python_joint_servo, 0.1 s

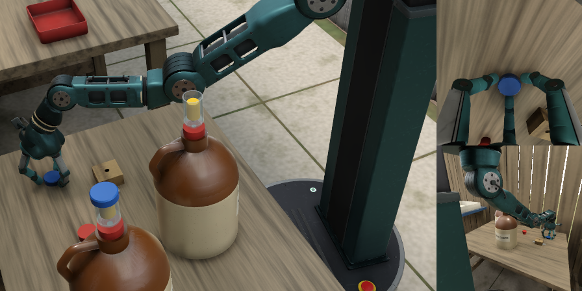R joints 11 48 45 13 -55 159, 679 -92 16, 0 -1 -100, -99 -11 0, 47, tips 0 -31 153, 28 16 153, -28 16 152. Torso joints 438. Base. Camera 554 992 1016, -19 -72 -67, -96 27 -1
arm.servo_j([0.184, 0.830, 0.791, 0.223, -0.956, 2.782])
arm.gripper.move(0.047)
arm.move_thumb(0.000, -0.031, 0.153)
arm.move_index(0.028, 0.016, 0.153)
arm.move_middle(-0.028, 0.016, 0.152)
torso.move(0.438)
base.move(0.000, 0.000, 0.000)

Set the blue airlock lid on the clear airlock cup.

arm.servo_j([0.184, 0.830, 0.784, 0.224, -0.949, 2.780])
arm.gripper.move(0.027)
arm.move_thumb(0.000, -0.025, 0.153)
arm.move_index(0.023, 0.013, 0.153)
arm.move_middle(-0.024, 0.013, 0.152)
